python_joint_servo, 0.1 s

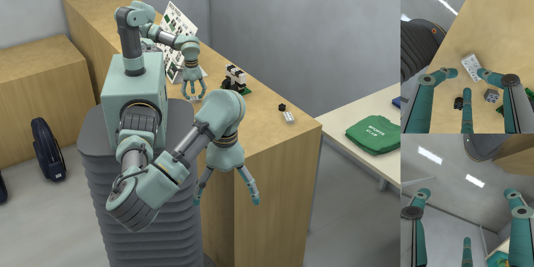R joints 169 81 -130 118 -135 163 118, 277 -442 1291, 0 0 -100, 89 46 0, 142, tips 0 -82 147, 71 41 147, -71 41 147. L joints 87 113 -105 135 -129 91 93, 185 484 1001, 0 0 -100, -11 99 0, 43, tips 0 30 147, 25 -15 147, -26 -15 147. Torso joints 486. Base. Camera 240 -1233 2048, -2 80 -59, 100 -2 -5
right.servo_j([2.945, 1.415, -2.276, 2.052, -2.362, 2.851, 2.065])
right.gripper.move(0.142)
right.move_thumb(0.000, -0.082, 0.147)
right.move_index(0.071, 0.041, 0.147)
right.move_middle(-0.071, 0.041, 0.147)
left.servo_j([1.518, 1.968, -1.840, 2.359, -2.260, 1.587, 1.621])
left.gripper.move(0.043)
left.move_thumb(0.000, 0.030, 0.147)
left.move_index(0.025, -0.015, 0.147)
left.move_middle(-0.026, -0.015, 0.147)
torso.move(0.486)
base.move(0.000, 0.000, 0.000)

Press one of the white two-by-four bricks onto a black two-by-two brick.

right.servo_j([2.949, 1.416, -2.278, 2.053, -2.364, 2.854, 2.063])
left.servo_j([1.518, 1.965, -1.846, 2.357, -2.260, 1.584, 1.634])
left.move_thumb(0.000, 0.031, 0.146)
left.move_index(0.025, -0.015, 0.146)
left.move_middle(-0.027, -0.015, 0.147)
